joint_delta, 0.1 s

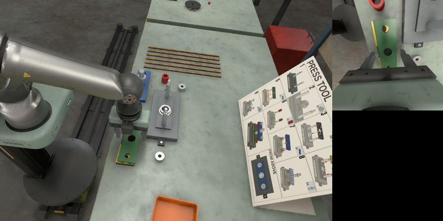R joints 69 31 72 113 -34 62 -71, 469 -101 46, 0 0 -100, 100 -2 0, 73. Torso joints 405. Base. Camera 558 -449 649, 2 61 -79, 99 9 9

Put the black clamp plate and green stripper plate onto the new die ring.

R489507486508490485509500 B500500500
